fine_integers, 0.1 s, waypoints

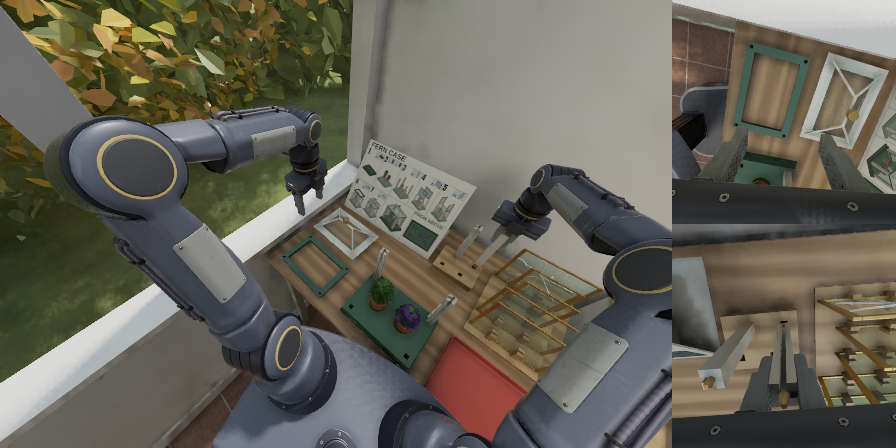R 611 -205 194, 0 -1 -100, -23 -97 0, 19. L 402 318 285, 0 0 -100, 99 -12 0, 68. Base. Camera 40 37 740, 56 30 -77, 48 -88 0
61121,-20502,19371,31148,-3667,46,1947,40211,31810,28516,23460,20840,24,6847,0,0,0

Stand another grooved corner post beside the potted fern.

61154,-20610,19776,31281,-3536,-49,49,40253,31847,28474,23461,20842,21,6847,2,44,8
